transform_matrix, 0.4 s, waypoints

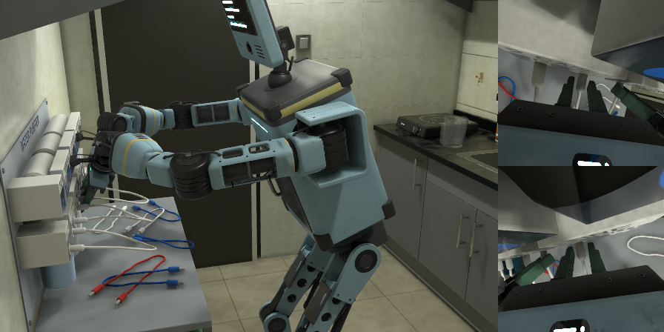R 658 -190 985, 45 30 -84, 0 -94 -34, 26. L 654 -94 981, 43 -31 -85, 0 -94 35, 25. Base. Camera 528 1376 1532, -23 -92 -31, -97 25 -1
right matrix: 0.891 -0.002 0.454 0.658 -0.156 -0.941 0.301 -0.190 0.427 -0.339 -0.839 0.985; gripper: 0.026
left matrix: 0.902 0.002 0.433 0.654 0.152 -0.938 -0.313 -0.094 0.405 0.348 -0.846 0.981; gripper: 0.025
base: 0.000 0.000 0.000

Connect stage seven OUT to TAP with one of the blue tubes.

right matrix: 0.929 -0.185 0.320 0.593 -0.285 -0.910 0.301 -0.197 0.236 -0.370 -0.899 1.006
left matrix: 0.914 -0.096 0.393 0.583 0.050 -0.937 -0.345 -0.067 0.402 0.336 -0.852 1.021
